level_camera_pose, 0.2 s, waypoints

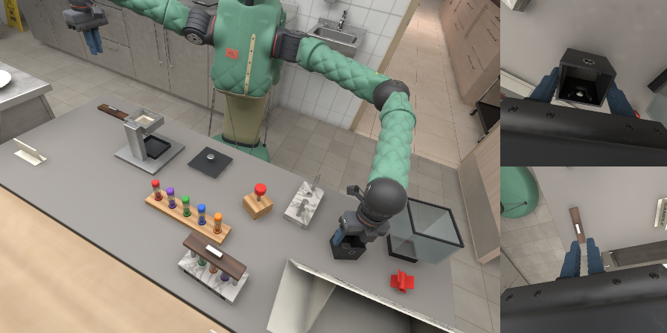R -478 386 884, 0 100 0, -45 0 -89, 12. L 361 631 362, 0 100 0, 100 0 3, 70. Base. Camera 687, 8 70 71, 99 -12 0
R381596471500600500455500411012 L590658340500600500600500503070 B500500500

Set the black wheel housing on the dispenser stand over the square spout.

L589650341500600500600500502061
